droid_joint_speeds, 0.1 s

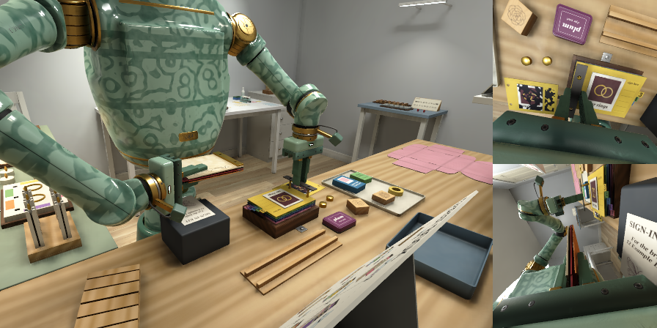R joints 80 42 -132 98 -138 -61 -48, 317 -63 957, -22 98 -3, 0 -4 -100, 12. L joints 34 37 -45 113 96 -132 98, 391 206 897, 0 0 -100, -1 -100 0, 17. Torso joints 390. Base. Camera 834 -365 1212, -71 60 -36, 64 77 3

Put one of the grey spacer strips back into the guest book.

[0.01, 0.01, 0.00, 0.02, 0.00, 0.01, 0.00, 1.00, -0.13, -0.09, 0.13, -0.05, -0.11, -0.04, -0.09, 1.00, -0.003, 0.000, 0.000, 0.00]
